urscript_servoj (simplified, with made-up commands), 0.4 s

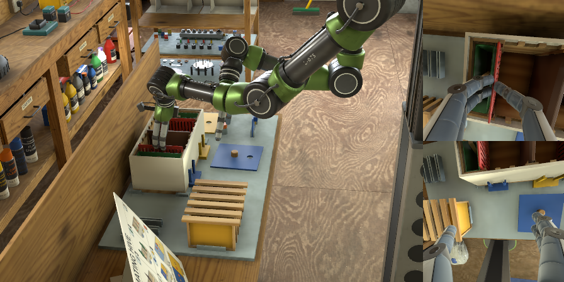R joints -5 -2 113 48 -95 102, 469 -90 208, 14 15 -98, 2 -99 -15, 126, tips 0 -75 146, 12 74 147, -12 74 147. L joints -24 36 54 27 -70 106, 659 -61 155, 16 14 -98, 1 -99 -14, 0, tips 0 8 144, 12 -7 146, -12 -8 146. Torso joints 825. Base. Camera 196 1521 1089, 16 -85 -49, -99 -16 -4
right: servoj([-0.0796, -0.0386, 1.9756, 0.8377, -1.6598, 1.7878])
right: rq_move(0)
right: set_thumb([0.000, -0.075, 0.146])
right: set_index([0.012, 0.074, 0.147])
right: set_middle([-0.012, 0.074, 0.147])
left: servoj([-0.4234, 0.6225, 0.9446, 0.4685, -1.2245, 1.8554])
left: rq_move(255)
left: set_thumb([0.000, 0.008, 0.144])
left: set_index([0.012, -0.007, 0.146])
left: set_middle([-0.012, -0.008, 0.146])
set_torso([0.825])
set_base([0.000, 0.000, 0.0000])

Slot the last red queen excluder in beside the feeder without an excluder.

left: servoj([-0.4237, 0.6226, 0.9232, 0.4736, -1.2038, 1.8439])
left: set_thumb([0.000, -0.005, 0.138])
left: set_index([0.012, 0.003, 0.141])
left: set_middle([-0.012, 0.003, 0.142])
set_base([0.000, 0.000, 0.0002])
